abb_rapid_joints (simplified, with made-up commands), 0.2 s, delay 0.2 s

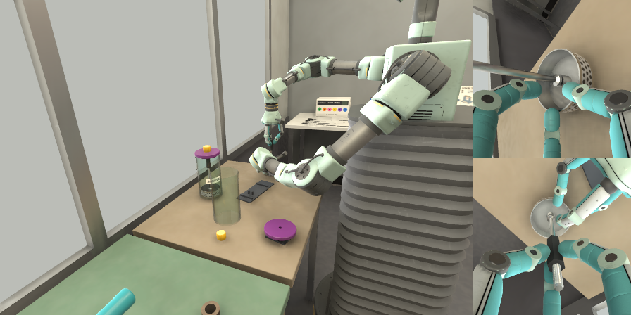R joints 96 24 -112 90 120 -84 70, 532 -117 167, 0 0 -100, 95 31 0, 11, tips 0 -11 146, 15 8 146, -11 6 146. L joints 37 15 -51 74 100 -55 15, 532 -83 51, 15 -86 -49, -90 9 -43, 28, tips 0 21 146, 19 -10 146, -19 -11 147. Torso joints 440. Base. Camera 164 1010 520, 42 -84 -34, -90 -43 -5
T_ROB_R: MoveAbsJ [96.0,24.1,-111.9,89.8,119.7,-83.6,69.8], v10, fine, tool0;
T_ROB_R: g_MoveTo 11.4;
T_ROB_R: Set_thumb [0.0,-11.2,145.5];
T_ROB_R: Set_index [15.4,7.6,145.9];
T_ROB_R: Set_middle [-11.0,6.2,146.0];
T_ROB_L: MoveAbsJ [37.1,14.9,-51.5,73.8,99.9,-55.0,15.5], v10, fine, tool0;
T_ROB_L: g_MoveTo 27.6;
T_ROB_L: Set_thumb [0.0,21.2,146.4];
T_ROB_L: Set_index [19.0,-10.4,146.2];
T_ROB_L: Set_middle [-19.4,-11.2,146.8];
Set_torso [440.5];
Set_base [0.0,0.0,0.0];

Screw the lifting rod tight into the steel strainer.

T_ROB_R: MoveAbsJ [102.0,20.9,-122.5,89.2,123.4,-73.7,124.8], v300, fine, tool0;
T_ROB_R: g_MoveTo 0.0;
T_ROB_R: Set_thumb [0.0,-2.6,141.0];
T_ROB_R: Set_index [0.7,3.3,139.0];
T_ROB_R: Set_middle [1.1,-1.4,139.1];
T_ROB_L: MoveAbsJ [36.8,14.6,-51.6,73.1,99.8,-55.1,14.8], v40, fine, tool0;
T_ROB_L: g_MoveTo 33.1;
T_ROB_L: Set_thumb [0.0,25.9,147.5];
T_ROB_L: Set_index [19.4,-10.5,146.3];
T_ROB_L: Set_middle [-24.0,-7.9,147.1];
Set_base [0.1,0.0,0.0];
